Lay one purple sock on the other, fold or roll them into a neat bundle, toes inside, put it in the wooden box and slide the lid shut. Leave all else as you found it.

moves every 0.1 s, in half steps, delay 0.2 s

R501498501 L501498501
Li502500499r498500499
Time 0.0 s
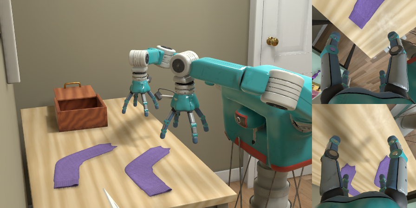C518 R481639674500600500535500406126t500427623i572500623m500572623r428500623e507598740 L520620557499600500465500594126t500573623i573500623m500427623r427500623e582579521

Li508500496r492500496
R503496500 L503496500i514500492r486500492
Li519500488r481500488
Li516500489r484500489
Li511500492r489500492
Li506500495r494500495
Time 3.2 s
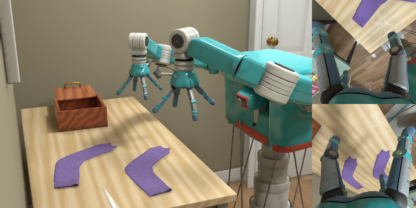C518 R481621674500600500535500406126t500427623i594500611m500572623r406500611e506595736 L519603556499600500465500594126t500573623i596500609m500427623r404500609e579574520

R500496500 B502500482
R501496501r498500498 B504500464
R503496506i502500498 L501496504 B505499449
B506497443
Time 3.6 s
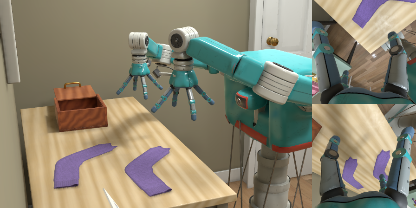C518 R481621677500600500532500405126t500427623i593500612m500572623r407500612e510595741 L516603559499600500468500595126t500573623i596500609m500427623r404500609e572574521

Rr498500498 B506495445
Ri504500496 L499498501 B506493455
Rr498500498 B504491474
L501496499 B503489492
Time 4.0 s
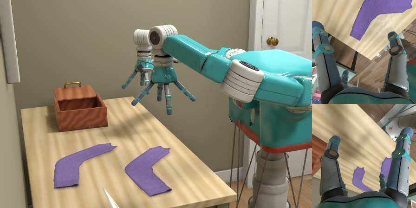C518 R486621696500600500518500402126t500427623i592500612m500572623r408500613e522595752 L502603573499600500483500598126t500573623i596500609m500427623r404500609e554574526

R503496494 L507496496 B511488493
R503496497 B525488482
Rr496500497 B540488483
L492502500 B550490484
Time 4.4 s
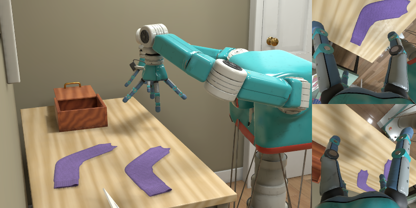C518 R488620703499600500511500401126t500427623i592500612m500572623r410500614e527595757 L496602579499600500490500599126t500573623i596500609m500427623r404500609e543573530

R499496496501500499500 L499498493501500499500 B554490483
Rr497500497 L500496500 B551490488
Rr497500497 B542489495
R507494499r497500497 B529488505
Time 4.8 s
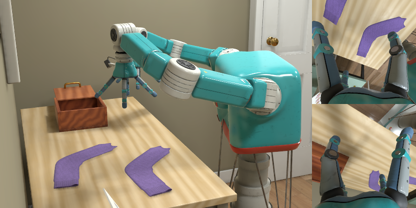C518 R476621715500600500499500400126t500427623i592500612m500572623r407500611e521595764 L469603591499600500501500600126t500573623i596500609m500427623r404500609e511574537

Rr498500498
hold
hold
Rr498500498
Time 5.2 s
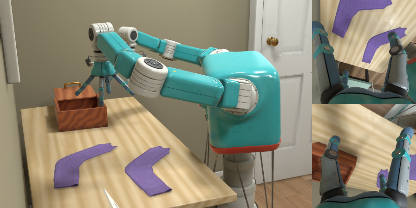C518 R466621719500600500496500400126t500427623i592500612m500572623r407500612e513595766 L456603596500600500504500600126t500573623i596500609m500427623r404500609e497573539

Rr498500498
Rr498500498
hold
hold
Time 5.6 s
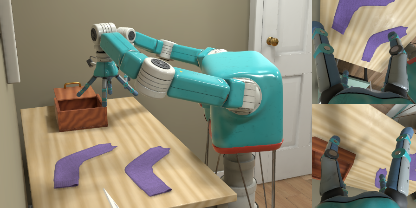C518 R465621717500600500498500400126t500427623i592500612m500572623r409500613e511595765 L457603594500600500502500600126t500573623i596500609m500427623r404500609e499574538

hold
hold
R498506480500512500500t500506500m500494500r494500495e492494491 L492514491500496500500t500494500m500506500e503500494 B500500500
R492518456500524500500t500512500m500488500e482488481 L481532482500494500500t500488500m500512500e505500490
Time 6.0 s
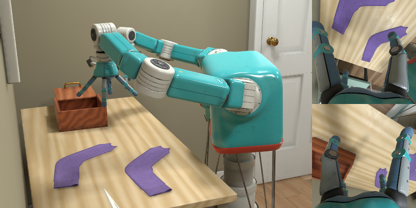C518 R465621717500600500497500400126t500427623i592500612m500572623r410500614e512595765 L457603594500600500503500600126t500573623i596500609m500427623r404500609e498574538

R489526436500530500500t500512500e474478469 L473546474500492500500t500488500m500512500e503514486
R481534424500530500500t500510499m500490499e469474461 L463558469500492500500t500490500m500511500e499524487
R476542413500530500500t500507500m500490500e459488448 L456570465500492500500t500493500m500511500
R480542403499530501500t500505500m500489500r499500499e453512435 L457572460500492500500t500495500m500511500
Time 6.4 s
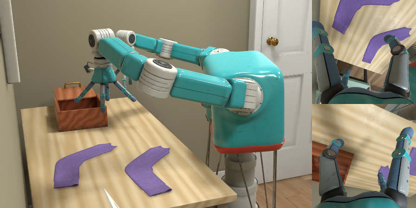C518 R465624709500600500483500401111t500438623i592500612m500562624r405500610e509592762 L454609591499600500499500600111t500562623i596500609m500438624r404500609e499574536

R479544399499530501500t500505500m500488500e450524423 L455576458500492500500t500495500m500511500
R478546400499530501500t500506500m500489500 L452576460500492500500t500495500m500511500
R479548402500530500500t500507500m500489500 L453578462500492500500t500493500m500511500
R479548402500530500500t500508500m500488500 L455578460499492501500t500492500m500512500
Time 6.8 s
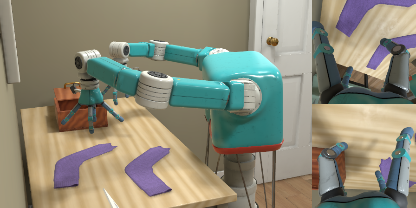C518 R458635686500600500459500409089t500446623i592500612m500549623r405500609e497594744 L442627581500600500492500600089t500554624i596500609m500451623r404500609e497584535

R478548403499528501500t500508500m500488500 L455576460500492503500t500492500m500512500
R482552410499528501500t500508500m500488500 L457574463501492501500t500492500m500512500
R484550424499530501500t500508500m500488500 L463568469500492500500t500492500m500512500
R486546439500528503500t500512500m500494500 L470558474499492501500t500488500m500506500
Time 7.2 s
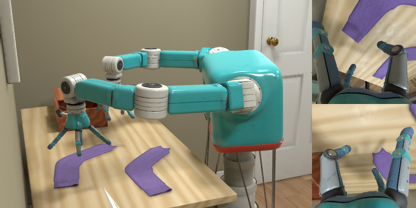C518 R454645668501600500442501418070t500454623i592500612m500538623r405500610e492599729 L433642574500600500487500599070t500546624i596500609m500463624r404500609e495590536

R490538454501518501500t500512500m500495500 L478544482t500488500m500505500
R494528467500506500500t500512500 L485532487t500488499
R498516483t500508497i503500497m500485495r500500499 L493516493t500491497i499500500m500515495r501500500
Rt500503500i504500496m500499500r499500499 L499502499t500496500i501500499m500501500r500500499
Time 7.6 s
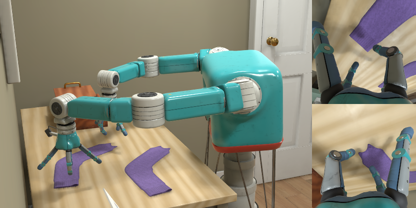C518 R450656654500600501428500431048t500467623i592500612m500528623r405500610e490604715 L426656568500600500482500598048t500534624i596500609m500472624r404500609e493598540

Rt500501500i502500498r498500498 Lr499500499
Lt500500501i502500498r497500497
Ri502500498 Li503500498
Rt500501500i502500498r497500497
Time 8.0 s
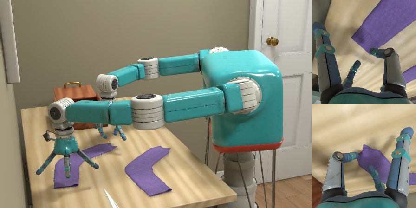C518 R450658652500600500428500431037t500473623i592500612m500524623r406500611e490605712 L425658567500600500482500598037t500526623i595500610m500476623r407500611e493599541

R503494500 Li502500498
L503494500i501500499
R501494501i504500497r498500498 L501494501
hold
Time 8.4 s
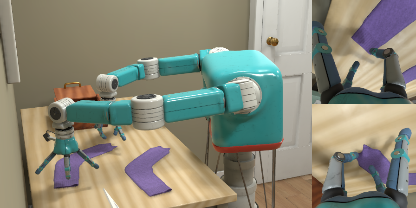C518 R450658652500600500428500431038t500474623i590500614m500526623r406500610e490605712 L425658567500600500482500598038t500526623i596500609m500475624r406500611e493599541

hold
R503496500i503500497 L501496501
R503506500i503500497r498500498 L501506501
R501522501i503500497 L501522501
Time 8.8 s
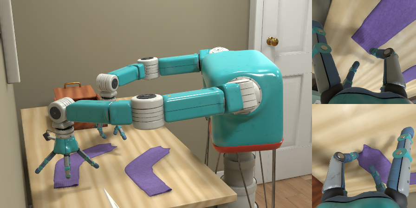C518 R450658652500600500428500431038t500475623i593500611m500526623r406500611e490605712 L425658567500600500482500598038t500526623i596500608m500475624r406500611e493599541

R501538501i502500498 L501538501
R501542501499500501500r498500498 L501542501
R503538503 L501538504
R503528503i502500498 L501528504
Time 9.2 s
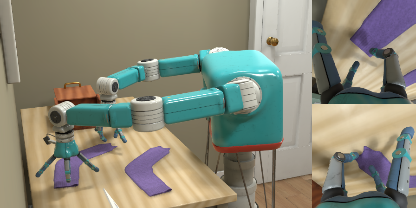C518 R450664652500600500428500431038t500475623i593500612m500526623r407500611e490609713 L425664568500600500482500598038t500526623i597500608m500475624r406500611e493603542

R501520501i502500498r498500498 L501518501
R501512501i502500498 L503508500
R503508503r496500496 L501508499
R503506503 L501506499t500501501
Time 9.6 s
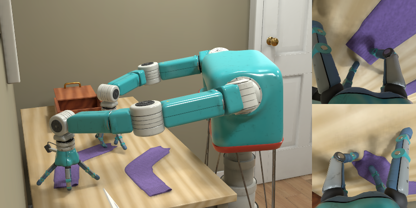C518 R450669652499600499428499431037t500475623i591500613m500525622r408500612e491611713 L424669568500600500482500598037t500525623i596500608m500475624r406500611e492605543

Rt500499501
Rm500501501
hold
R501506501 Lt500502501m500500499
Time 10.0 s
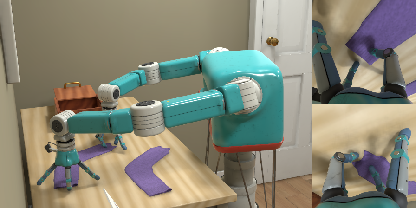C518 R450669652499600499428498431037t500475623i590500614m500525622r408500612e491611713 L424669568499600501482499598037t500525623i597500608m500474623r406500611e492605543

hold
R500504500t500504500i506500495m500497501 L501506499t500497501m500505500r497500497
R499504499m500496501 L501504501t500496501
R497504497t500505500 L501504504
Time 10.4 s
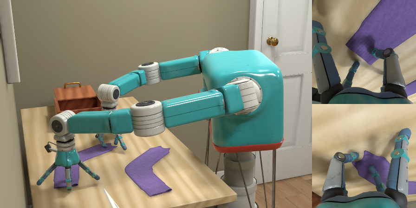C518 R450669652499600499428499431037t500475623i590500614m500525622r408500612e490611713 L424669568499600501482499598037t500525623i597500608m500475623r406500611e492605543

R496504496t500505500m500496500 L501506504t500495500m500505500
R496502496t500505500m500496500 L501504504t500495500m500505500r497500497
R496502496t500505500i501500499m500497501 L500504506t500496500m500505500
R496502496t500505500m500497501 L500504506t500496501m500505500
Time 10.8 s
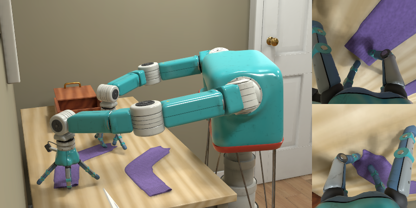C518 R449669652499600499428499431028t500480623i595500609m500521622r408500612e490611712 L424669570499600501482499598028t500520623i597500608m500479623r407500611e492605543

R496502496t500505500m500497501 L501504504t500497501m500505500
R496502496t500505500m500497501 L501502504499500499500t500497501m500505500
R495502494t500505500m500497501 L501504504t500496501m500506500
R495502494t500505500m500497501 L500504506t500496501m500506500
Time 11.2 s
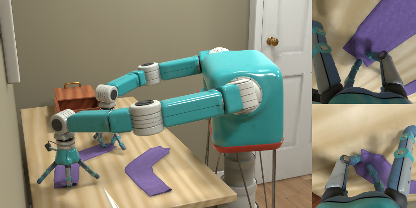C518 R448669651499600499428499431017t500486623i595500610m500516622r408500612e490611710 L424669571499600501482499598016t500513623i597500608m500485623r407500611e492605545

R495502494t500505500m500497501 L500504506t500496501m500506500
Rt500505500m500498501 L501504504t500496500m500506499
Rt500505500m500498501 Lt500496500m500507499
Rt500505500m500497501 Lt500495500m500508500
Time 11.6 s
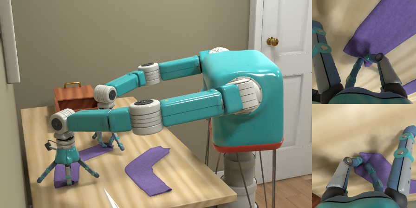C518 R447669649500600500428499431004t500492623i595500610m500509622r408500612e490611707 L424669573500600500482500598003t500507623i597500608m500491624r407500611e491605546

Rt500505500 Lt500501500m500509501
Rt500506499m500496500 Lt500491495i499500501m500515492r497500497
Rt500511494i501500499m500488493 Lt500476484i495500504m500533472r499500499
Rt500525482i499500501m500469476r499500499 Lt500465471m500542448r502500501
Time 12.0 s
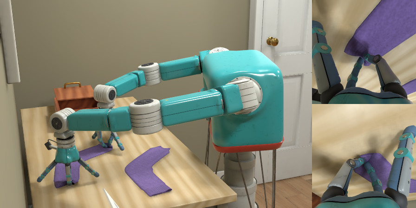C518 R447668649499600500428499431001t500495625i595500610m500509624r408500612e490611707 L424668573500600500482500598001t500508625i596500608m500494627r407500611e491605546

R497504500t500534468i496500503m500458455r501500501 L501504501t500465467i495500504m500545442r504500503
R497490500501496499500t500536465i494500505m500457451r504500503 L500488503501496499500i495500504r504500503
R494472500501492499500i494500505r504500503 L498464504501492499500i495500504r503500502
R496450498500490500500i495500504r504500503 L501432507500490500500i494500504
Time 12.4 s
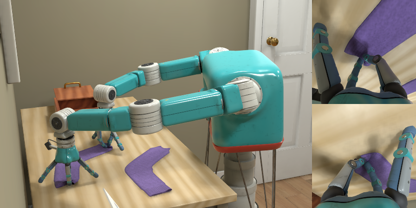C518 R447668649500600500428499431000t500496624i592500612m500509623r409500613e490611707 L424668573500600500482500598000t500504623i592500612m500492626r412500616e491605547

R499434496500490500500i495500503r504500503 L511414506500490500500i494500504
R503422494500490500500 L528406501500490500500i494500504r499500499
R510418490501488501500i498500501 L548406493500488500500i494500503
R526420487501488501500i495500503 L571416488500488500500i494500503
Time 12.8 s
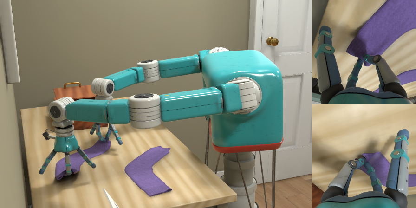C518 R446660649500600500433500426000t500496624i587500616m500509623r413500616e490606706 L424657574500600500476500597000t500504623i586500616m500492626r417500619e491599545

R540426484500490500500i494500503 L590434485500490500500i495500503r497500498
R554438482499490499500 L601454479499490499500i495500502
R566452479500490500500i496500502 L608468478500490497500i496500502
R577470477501490499500i496500502 L611484478501490499500
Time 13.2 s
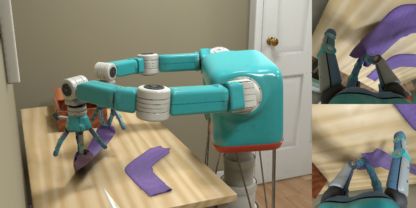C518 R450643646500600500439500421000t500496624i582500619m500509623r415500618e489598707 L438640572500600500468500595000t500504623i579500620m500492626r419500620e499589531

R580482477501490499500e500492506 L610496477501490499500
R574492477500490500500i497500501 L603502478500490497500
R566498482499490499500 L590502482499490499500
R554502485 L571500485500494500500
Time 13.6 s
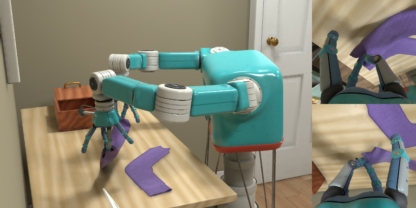C518 R466636642500600501445500416000t500496624i577500621m500509623r415500618e489596709 L461636567500600500460500592000t500504623i576500622m500492626r418500620e512585515

R541502489 L556500489
R524500494500498500500 L531500493
hold
hold
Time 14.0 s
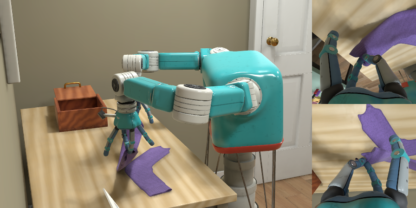C518 R477637638500600500449500414000t500496624i575500622m500509623r415500618e489596708 L476637563500600500456500590000t500504623i575500622m500492626r418500619e523583507

R500498500
hold
hold
hold
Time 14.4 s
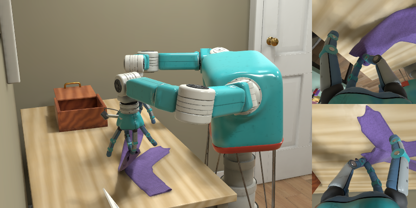C518 R478637638500600500450500414000t500496624i575500622m500509623r415500618e489597708 L478637563500600500456500590000t500504623i575500622m500492626r418500619e524583507

hold
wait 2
R521518499497500503500 L521518499504498502500
R541538500493500504500 L542540499508498503500
R557554502490500504500 L555554495510500505500
